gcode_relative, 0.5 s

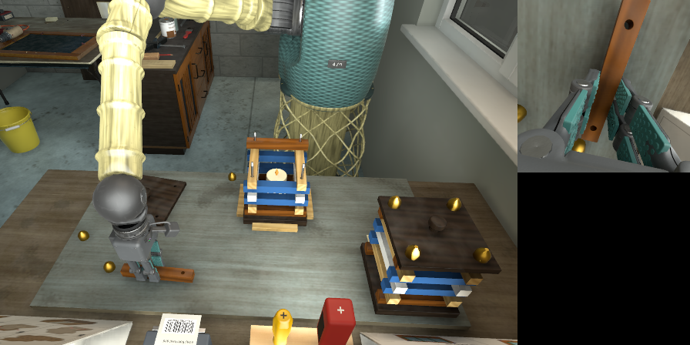R 899 -436 872, 0 0 -100, 100 2 0, 21. Base. Camera 1261 -151 1514, -74 -8 -67, -11 99 0

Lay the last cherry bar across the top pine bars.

G91 G1 X-31.8 Y37.3 Z87.0 A0.2 B-0.2 C0.5 S0.3
